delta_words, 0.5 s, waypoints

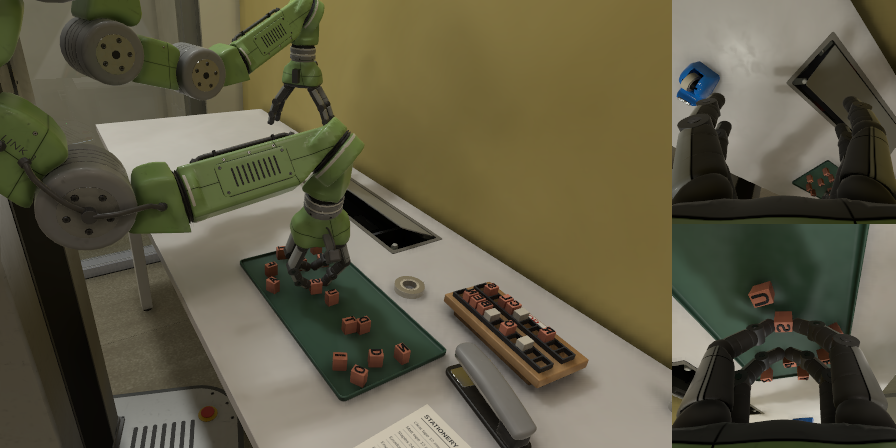R -12 467 675, -7 97 23, -96 0 -30, 16, tips 18 -16 146, 18 16 146, -18 8 143, -18 -7 143. L -67 342 1150, 0 100 0, 95 0 -31, 126, tips 18 74 147, 18 -74 147, -18 -74 147, -18 74 147. Base. Camera 504, 3 48 88, 100 -6 0

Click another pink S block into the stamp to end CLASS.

R right 12 up 50 cw 5 close 14t500507498i500490497m500499499r500501499 L right 0 tipaway 0 B500500500
